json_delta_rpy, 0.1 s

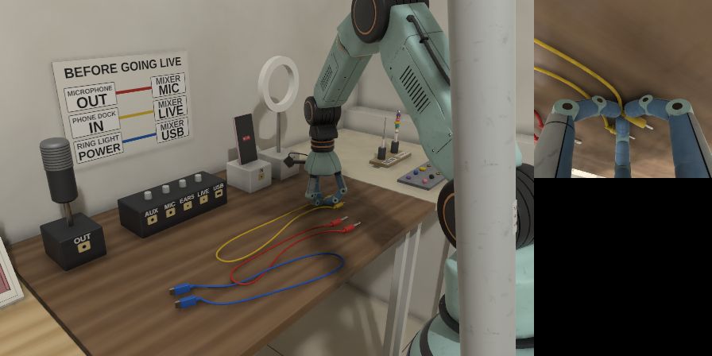R 418 -230 4, -7 1 -100, -3 -100 -1, 8, tips 0 -12 131, 11 5 131, -11 6 131. Base. Camera -166 620 493, 63 -68 -38, -73 -68 0

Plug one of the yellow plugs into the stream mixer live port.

{"arm": {"position": {"x": 2.9, "y": 8.7, "z": 9.4}, "rotation": {"roll": 0.1, "pitch": -0.8, "yaw": 2.3}, "grip": 0.00}}
